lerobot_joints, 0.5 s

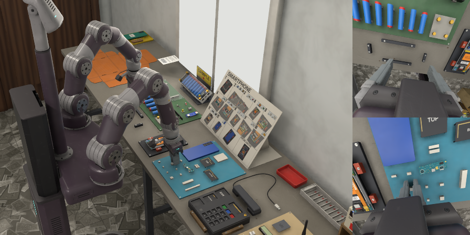R joints -21 32 27 104 -11 11 31, 416 -62 18, 12 0 -99, 1 -100 0, 13. L joints 25 18 24 98 0 40 -25, 407 348 134, 0 0 -100, 0 -100 0, 94. Torso joints 681. Base. Camera -308 -1447 1354, 38 72 -58, 89 -46 0
{"right_j1.pos": -20.9, "right_j2.pos": 31.5, "right_j3.pos": 26.6, "right_j4.pos": 104.2, "right_j5.pos": -11.3, "right_j6.pos": 11.4, "right_j7.pos": 31.1, "right_grip.pos": 13, "left_j1.pos": 24.7, "left_j2.pos": 18.0, "left_j3.pos": 23.8, "left_j4.pos": 98.4, "left_j5.pos": -0.1, "left_j6.pos": 39.8, "left_j7.pos": -24.6, "left_grip.pos": 100, "t1.pos": 680.8, "forward.pos": 0.0, "left.pos": 0.0, "turn_left.pos": 0.0}

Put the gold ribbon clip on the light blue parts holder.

{"right_j1.pos": -20.8, "right_j2.pos": 31.8, "right_j3.pos": 26.8, "right_j4.pos": 104.0, "right_j5.pos": -11.6, "right_j6.pos": 11.2, "right_j7.pos": 31.4, "right_grip.pos": 29, "left_j1.pos": 24.7, "left_j2.pos": 18.0, "left_j3.pos": 23.7, "left_j4.pos": 98.5, "left_j5.pos": -0.1, "left_j6.pos": 39.8, "left_j7.pos": -24.6, "left_grip.pos": 100, "t1.pos": 680.7, "forward.pos": 0.0, "left.pos": 0.0, "turn_left.pos": 0.0}
